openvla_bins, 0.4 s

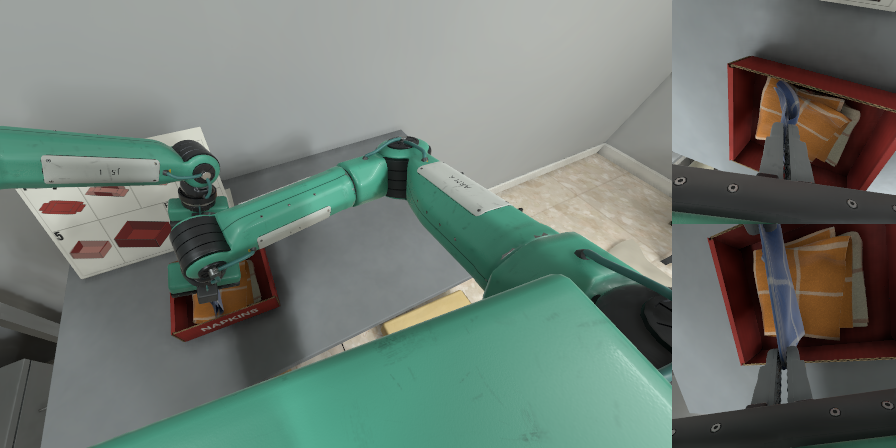R -266 143 551, -34 53 78, 89 -9 45, 7. L -310 49 623, -21 78 59, 89 -10 44, 3. Base. Head -19 53. Camera 1518, 0 -60 -80

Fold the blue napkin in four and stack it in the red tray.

153 137 156 123 117 136 11 152 137 155 122 118 135 8 128 128 128 128 128
